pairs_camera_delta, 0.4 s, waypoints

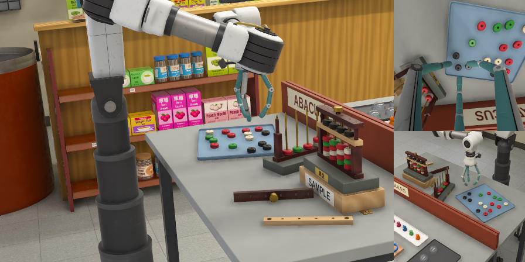R 170 -48 1933, 8 96 27, 39 -28 88, 43, tips 0 -28 199, 24 14 200, -24 14 200. Base. Camera 1468, -8 -96 -28

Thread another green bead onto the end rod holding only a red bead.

position x=-57 y=+75 z=+63 rotation rx=-0.2 ry=-6.5 rz=-1.9 grip=-1 thumb thumb_x=+0 thumb_y=+0 thumb_z=+1 index index_x=+0 index_y=+0 index_z=+0 middle middle_x=-1 middle_y=+1 middle_z=+0 | base forward=+0 left=+0 turn_left=+0.0
